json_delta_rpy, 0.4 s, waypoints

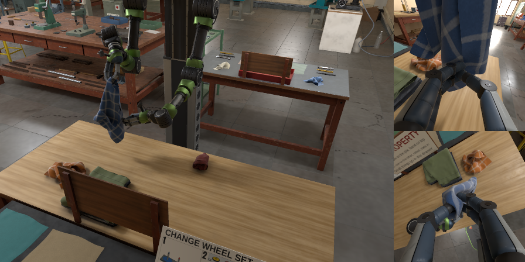R 596 -73 1242, 48 0 -88, -31 -94 -17, 0, tips 0 -8 145, 12 3 147, -12 3 147. L 579 -30 1017, 32 -90 -29, -94 -34 0, 0, tips 0 -2 142, 12 3 145, -12 2 145. Base. Camera 1743 806 1832, -80 -29 -53, -36 93 3

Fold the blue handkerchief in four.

{"right": {"position": {"x": -0.2, "y": 0.3, "z": -0.1}, "thumb": {"thumb_x": 0.0, "thumb_y": 28.0, "thumb_z": -17.0}, "index": {"index_x": 0.0, "index_y": -23.4, "index_z": -13.3}, "middle": {"middle_x": 0.0, "middle_y": -24.6, "middle_z": -14.4}}, "left": {"thumb": {"thumb_x": 0.0, "thumb_y": -21.9, "thumb_z": -15.2}, "index": {"index_x": 0.0, "index_y": 19.3, "index_z": -12.1}, "middle": {"middle_x": 0.0, "middle_y": 17.9, "middle_z": -10.9}}}
